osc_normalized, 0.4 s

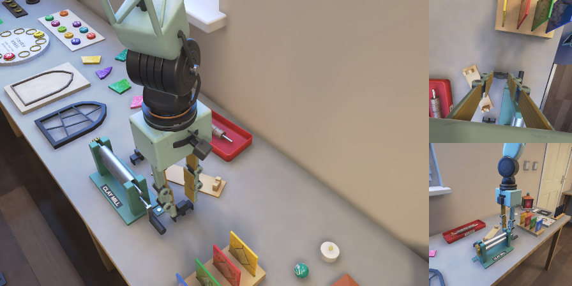R 633 301 59, 0 0 -100, -100 0 0, 44. Camera 390 -100 702, 45 53 -72, 76 -65 0

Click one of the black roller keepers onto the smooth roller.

[0.001, 0.000, -0.053, 0.000, 0.000, 0.000, 0.50]
